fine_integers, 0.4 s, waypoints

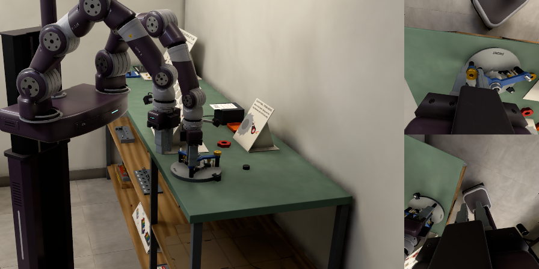R 445 -87 194, 0 0 -100, -24 -97 0, 21. L 436 121 76, 0 0 -100, -65 76 0, 25. Base. Camera 1165 -1319 756, -41 85 -34, 89 45 4
44542,-8692,19394,-31165,3781,53,2103,43586,12144,7609,-10797,29500,-79,2518,0,0,0

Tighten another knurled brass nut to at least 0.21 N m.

44596,-8581,19369,-31168,3782,58,2103,43586,12144,7609,-2137,31261,-92,4015,2,10,10
